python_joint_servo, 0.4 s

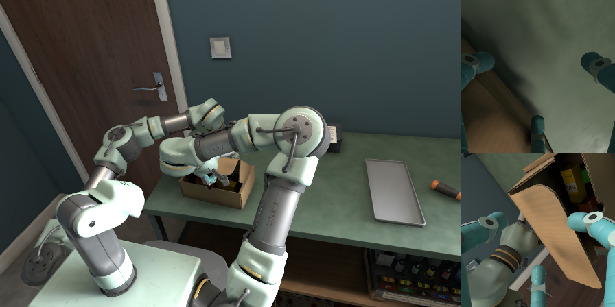R joints 138 17 -100 128 -128 103 141, 450 -43 1029, 75 -6 -65, -26 89 -38, 76, tips 0 -44 147, 37 22 147, -43 26 146. L joints 105 7 -92 67 -125 100 26, 646 -1 908, 37 -3 -93, 93 -7 37, 100, tips 0 58 147, 50 -29 147, -51 -30 146. Torso joints 175. Base. Camera -180 -327 1580, 74 28 -61, 29 -95 -9
right.servo_j([2.415, 0.303, -1.745, 2.225, -2.235, 1.801, 2.463])
right.gripper.move(0.076)
right.move_thumb(0.000, -0.044, 0.147)
right.move_index(0.037, 0.022, 0.147)
right.move_middle(-0.043, 0.026, 0.146)
left.servo_j([1.838, 0.125, -1.610, 1.177, -2.180, 1.751, 0.451])
left.gripper.move(0.100)
left.move_thumb(0.000, 0.058, 0.147)
left.move_index(0.050, -0.029, 0.147)
left.move_middle(-0.051, -0.030, 0.146)
torso.move(0.175)
base.move(0.000, 0.000, 0.000)

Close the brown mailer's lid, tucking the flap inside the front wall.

right.servo_j([2.436, 0.321, -1.735, 2.155, -2.181, 1.785, 2.380])
right.gripper.move(0.074)
right.move_thumb(0.000, -0.045, 0.147)
right.move_index(0.039, 0.022, 0.147)
right.move_middle(-0.040, 0.023, 0.146)
left.servo_j([1.837, 0.125, -1.611, 1.182, -2.183, 1.749, 0.455])
left.gripper.move(0.101)
left.move_index(0.050, -0.030, 0.147)
left.move_middle(-0.051, -0.031, 0.147)
